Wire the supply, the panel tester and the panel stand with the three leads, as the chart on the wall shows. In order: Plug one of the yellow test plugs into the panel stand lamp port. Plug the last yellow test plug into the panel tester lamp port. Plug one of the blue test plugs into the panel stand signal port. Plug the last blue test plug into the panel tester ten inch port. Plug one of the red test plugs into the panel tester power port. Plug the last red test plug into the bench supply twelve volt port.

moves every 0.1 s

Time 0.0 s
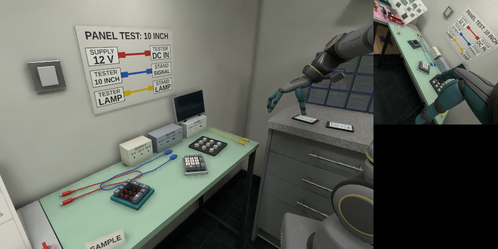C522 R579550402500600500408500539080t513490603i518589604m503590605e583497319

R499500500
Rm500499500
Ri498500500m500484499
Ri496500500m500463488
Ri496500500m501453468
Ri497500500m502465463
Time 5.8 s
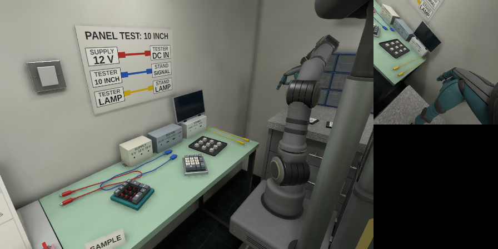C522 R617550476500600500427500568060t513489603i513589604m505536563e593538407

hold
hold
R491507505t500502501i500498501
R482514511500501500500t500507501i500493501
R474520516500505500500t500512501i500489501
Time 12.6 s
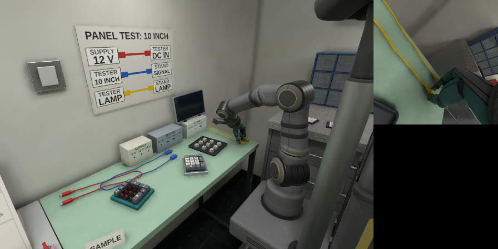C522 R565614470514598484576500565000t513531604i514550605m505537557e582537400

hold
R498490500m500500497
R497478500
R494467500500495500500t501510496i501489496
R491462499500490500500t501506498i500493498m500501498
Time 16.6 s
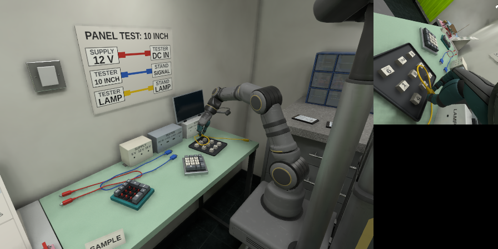C522 R516606476485598513431499428001t513530604i513550605m505537554e569546420

hold
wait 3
R493499507501500500500
R487499514
R482499518501500501500
R483499518501500501500
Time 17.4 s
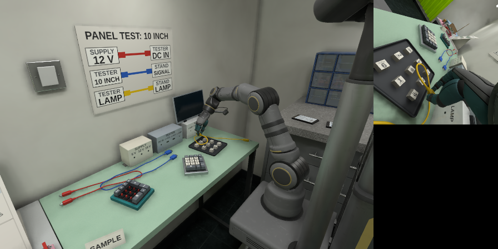C522 R513606479485598514431500428001t513530604i513550605m505537554e567548423

R488499513t500508497i501493498
Rt500509497i501492498
R497500504t501507497i501493498m500500499
Rt501505498i501494498
Rm500500501
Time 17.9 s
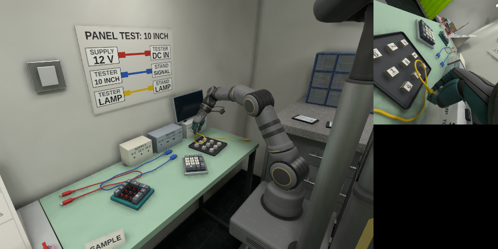C522 R510606482485598515431500428001t513530604i513550606m505537553e565550426

Rm500500501
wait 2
R500500501
R499500502501499500500
R498500503
R497500504
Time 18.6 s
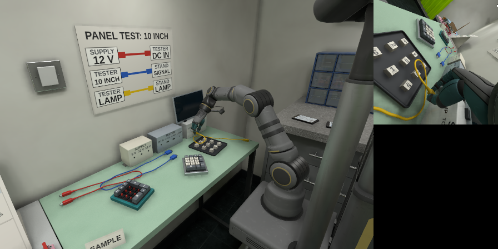C522 R510606483484598515431500427001t513530604i513550605m506537554e564551426

R497500504500500500500
R497499504
R497499504
R496499504
R496500504
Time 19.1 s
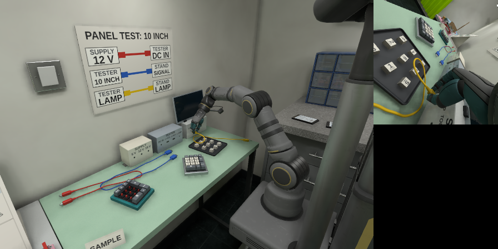C522 R508606484485598515431500427001t513530604i513550605m506537554e563552427

R496500504
hold
Rt500507498i501493498
Rt499509498i501492498
Rt499510497i501490497m500500499
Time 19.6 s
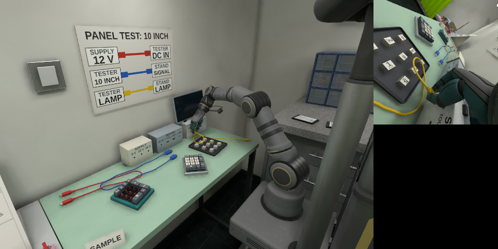C522 R508606485485598515431500427001t514531604i514551606m506537554e563553428

Rt499511496i501488496
Rt499512496i501487496
Rt499512495i502486495
hold
hold
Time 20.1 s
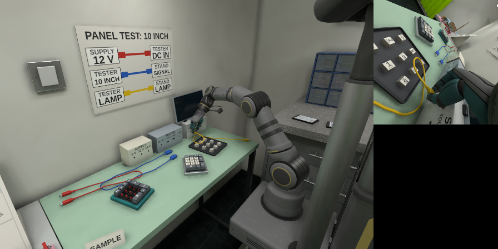C522 R508606485485598515431500427000t514531604i513550606m506537553e563553428

R499500502t500520492i504479491
R498500504t502527486i506472485
R498500505t502528486
R497500506i506471485
R497500505
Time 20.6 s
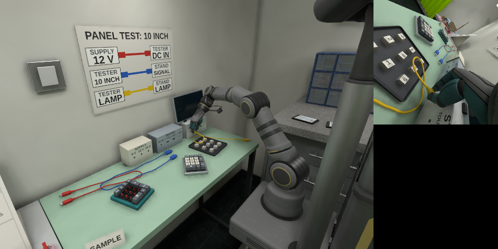C522 R507606486485598515431500427000t514532604i513550605m506537553e563554429

R497500505
R496500506
R496500506
R496501507
R496501507
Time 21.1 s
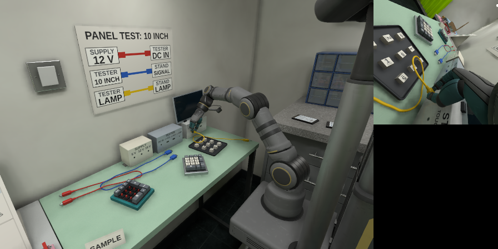C522 R507606486485598515432500427000t515532604i514550606m506537553e562555430

R495501508
R495501508
R495501508
R496501507
R495501508
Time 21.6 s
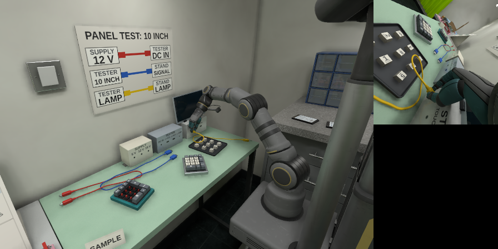C522 R506606487485598514432500427000t516533603i514550606m506537553e561556431

R495501508t501526486i506470483m500501499
hold
hold
R497501505
R498501503
R498501501
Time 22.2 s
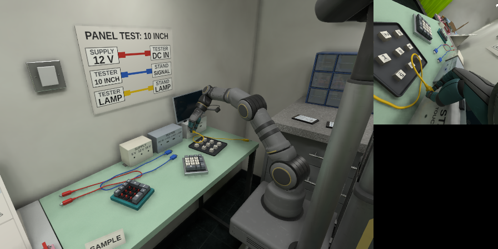C522 R505606488485598514432500427000t518533603i513551606m506538552e561557432

R499501500
R499500499
R500500499
hold
hold
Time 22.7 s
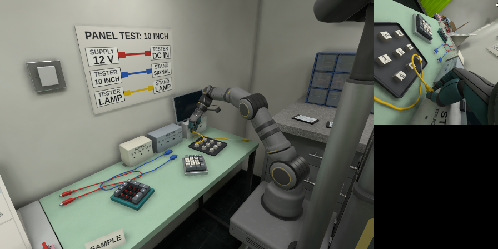C522 R506606487484598515431500427000t517532603i513550606m506538552e562555431

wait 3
Rt500514495i503484494
Rt501500500i500499500
Rt500499500i500501500
Rt499499500i499502500
Rt499499499
Rt500498499i500502499
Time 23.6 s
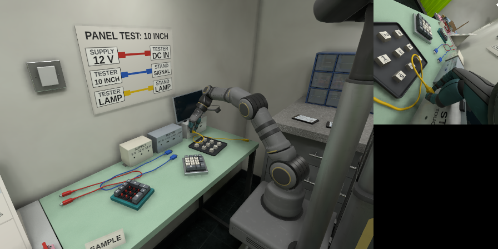C522 R505606487484598515431500427003t517529604i513553606m506538552e562555431

Rt498494500i500504499m500499504
R500500500t497493501m500500504
Rt497495501m500499503
Rm500498504
Rt498499500m500499503
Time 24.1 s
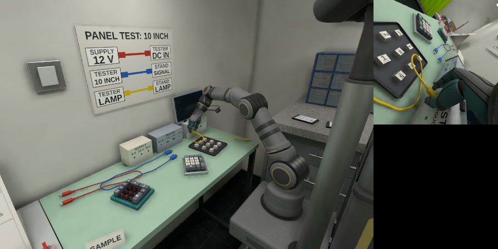C522 R505606487484598515431500427011t514523604i513557605m506537557e562555430

hold
Rt499500500m500500502
Ri500499500
Rm500500502
Rm500500502
hold
R500498500
R500492500m500501501e499492500
R500484500e499484500
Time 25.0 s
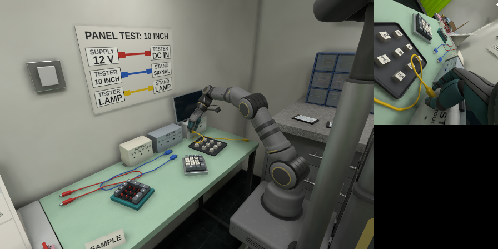C522 R505605487484598515431500427011t513522604i513556605m506536562e562555430

R500474500e500476500
R500468500e500472500
R500465500e501470500
R500465500e500470500
R500468500e500470500
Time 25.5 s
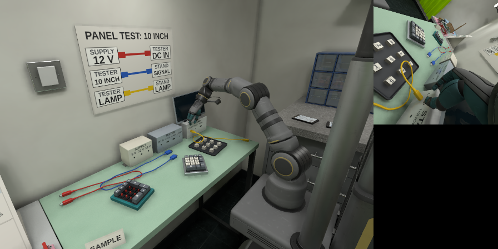C522 R505593487484598515431500428011t513522604i513556605m506537562e562545430

R501469500e500470500
R500471500e500470500
R501471500e500470500
R500472501e500471500
R500477501e499471500
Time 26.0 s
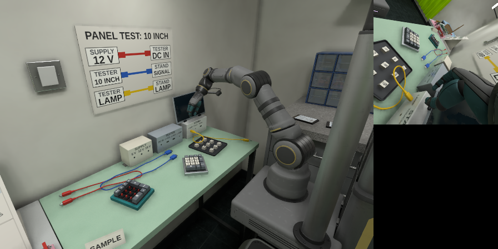C522 R505582487484598515431500427011t513522604i513556605m506537562e562534430

hold
hold
hold
R500498500
hold
hold
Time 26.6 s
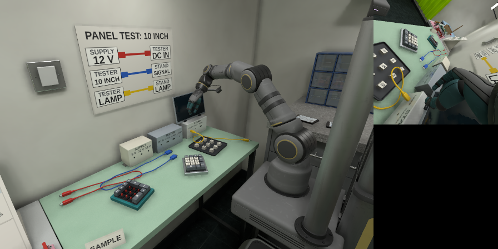C522 R505580487484598515431500427011t513522604i513556605m506537562e561529430

hold
R511500497t500499500i500502500
R523501493
R535502490498498498500
R542503488496496496500t500499500
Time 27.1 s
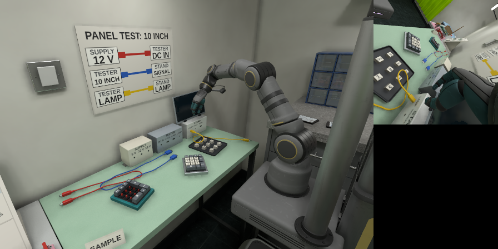C522 R512580485485598515432500427013t513522604i513558605m506537562e564526428

R546503487493493492500
R549504486490491489500
R554504484488489486500
R560505483486487483500
R564506481486485481500
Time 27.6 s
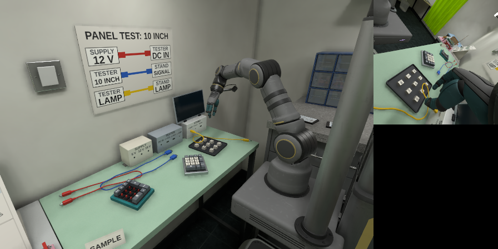C522 R531582479499600501441500419014t513521604i513558605m506537562e567524428

R567506480486484479500
R568507480486484478500
R567508481487485478500
R561515486488485478500
R553523493490486479500
